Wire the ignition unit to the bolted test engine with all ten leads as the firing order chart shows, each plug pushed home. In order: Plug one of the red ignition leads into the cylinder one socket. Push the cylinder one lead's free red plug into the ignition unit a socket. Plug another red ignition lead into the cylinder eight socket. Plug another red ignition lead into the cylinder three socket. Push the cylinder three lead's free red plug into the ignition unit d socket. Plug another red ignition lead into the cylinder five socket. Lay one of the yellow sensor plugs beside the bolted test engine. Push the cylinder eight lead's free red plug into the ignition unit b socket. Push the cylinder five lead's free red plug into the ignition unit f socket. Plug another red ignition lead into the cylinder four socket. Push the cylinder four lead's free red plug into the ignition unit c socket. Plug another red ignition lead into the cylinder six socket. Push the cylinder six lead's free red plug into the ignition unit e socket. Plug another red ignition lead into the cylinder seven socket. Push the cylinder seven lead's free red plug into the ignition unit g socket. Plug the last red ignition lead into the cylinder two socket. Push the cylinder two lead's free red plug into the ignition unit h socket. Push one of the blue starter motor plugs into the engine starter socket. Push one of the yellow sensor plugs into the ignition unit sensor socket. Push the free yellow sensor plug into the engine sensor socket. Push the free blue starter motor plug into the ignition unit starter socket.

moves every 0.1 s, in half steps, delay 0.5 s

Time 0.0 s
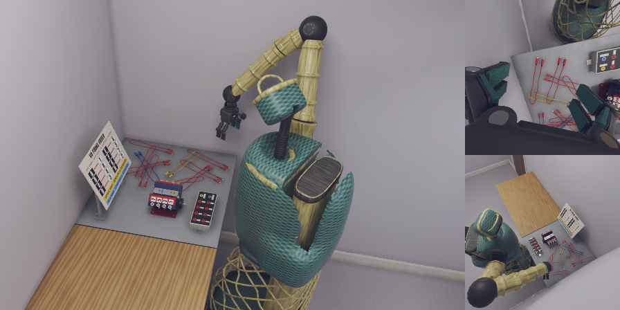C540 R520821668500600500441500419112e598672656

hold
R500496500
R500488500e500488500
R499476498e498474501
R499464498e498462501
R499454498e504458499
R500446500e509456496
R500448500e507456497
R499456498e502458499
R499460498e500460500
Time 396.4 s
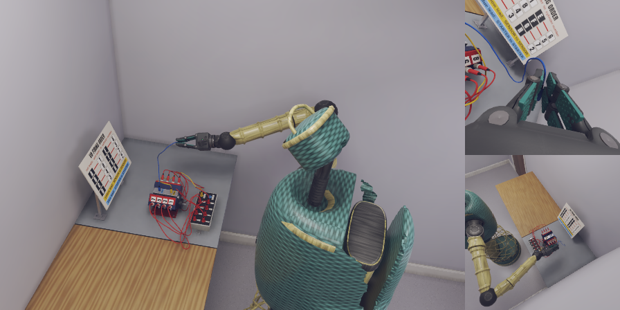C540 R465819637403521514499438579009e633765645

R584580435467502513500
R583582437467502513500
R579580439467502513500
R574580443468502513500
R554576453474500510500
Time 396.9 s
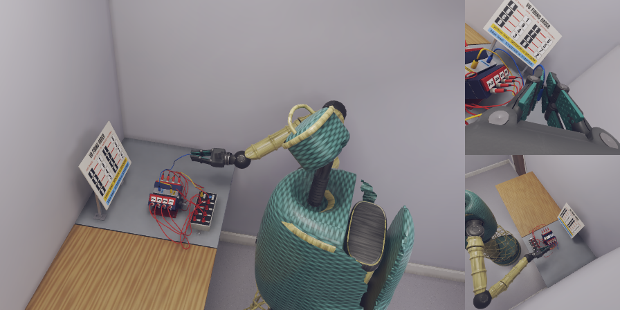C540 R485833623401508515511464593009e640764643

R531570464481500507500
R508560482489500504500
R493546492e470534505
R488530498e484526502
R493520498499502498500
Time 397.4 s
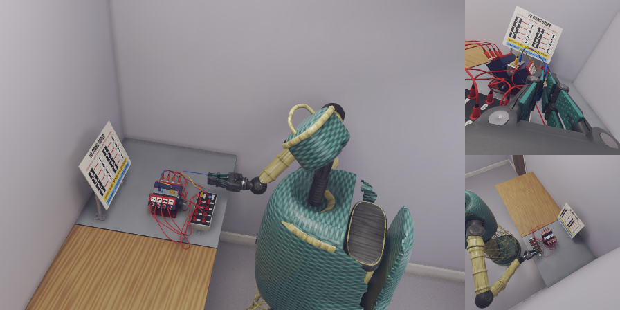C540 R505853607401501514514494599009e636769644

R496508500
hold
hold
hold
R500500500
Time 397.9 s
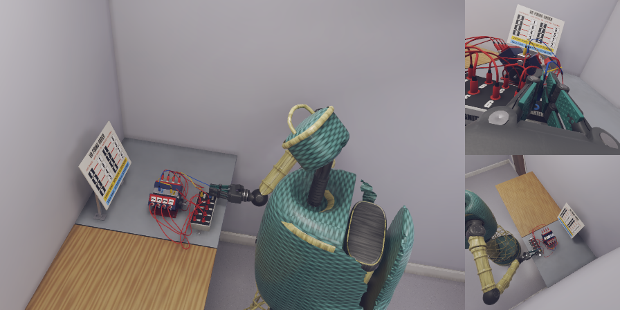C540 R505864605401499515515500599009e629777645

R502504499499500498500
R502508499
R502508499
R499510498
R499510498
R499512498
R499514498
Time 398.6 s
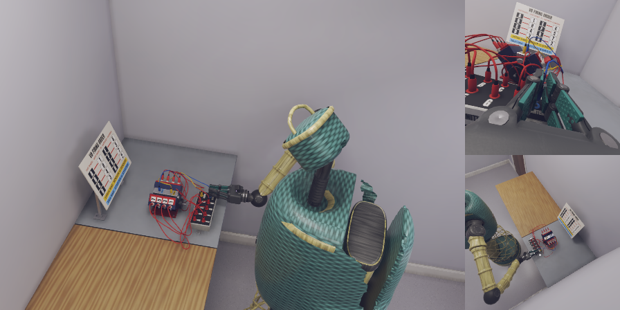C540 R505865605401500515515500599009e629777645

R499516498
R497518499
R497518499
R500500500500500500500
R499500498499500498500
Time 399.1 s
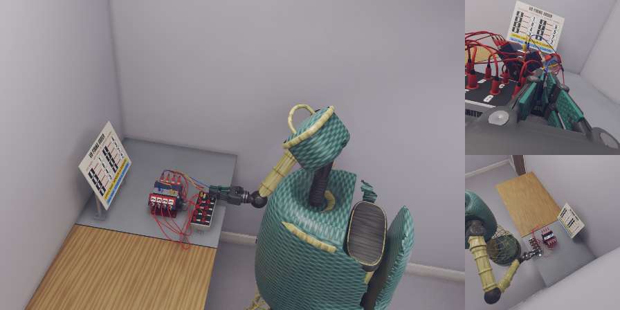C540 R505867605401500515515500599009e627779646

hold
hold
hold
hold
R499500498499498498510
